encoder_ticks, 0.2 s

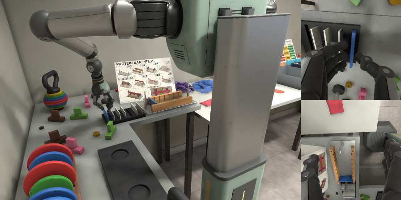R joints 126 55 -130 121 -71 12 -30, 454 -305 261, 1 0 -100, -100 -2 -1, 126, tips 0 -75 145, 23 74 147, 0 74 147, -23 74 147. L joints 92 60 -117 104 -59 -2 41, 487 329 99, 4 -11 -99, 3 99 -10, 14, tips 0 17 145, 23 -15 146, 0 -15 147, -23 -15 146. Torso joints 904. Base. Camera -518 506 548, 84 -38 -39, -43 -90 -4
3481,2672,567,3421,1236,2181,1701,126,0,-75,145,23,74,147,0,74,147,-23,74,147,3093,2726,713,3227,1381,2021,2512,14,0,17,145,23,-15,146,0,-15,147,-23,-15,146,904,0,0,2048

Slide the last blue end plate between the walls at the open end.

3481,2672,567,3421,1236,2181,1701,126,0,-75,145,23,74,147,0,74,147,-23,74,147,3092,2721,713,3223,1378,2025,2513,14,0,17,145,23,-15,146,0,-15,147,-23,-15,146,904,0,0,2048
